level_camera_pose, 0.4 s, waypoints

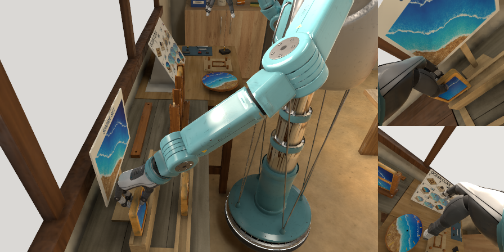R 142 368 1295, 0 100 0, -96 0 29, 96, tips 15 -12 123, 21 106 124, 4 106 125. L -136 584 435, -5 100 0, 100 5 -5, 10, tips 15 -36 123, 21 -60 125, 4 -61 124. Base. Camera 761, 0 62 79, 100 0 0
R536592574500600500404500529096t500500500i500500500m500500500 L466646359495600500600505495010t500500500i500500500m500500500 B500500500

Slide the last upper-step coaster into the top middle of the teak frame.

L467625366495600500600505495000t501484495i499512496m500505498
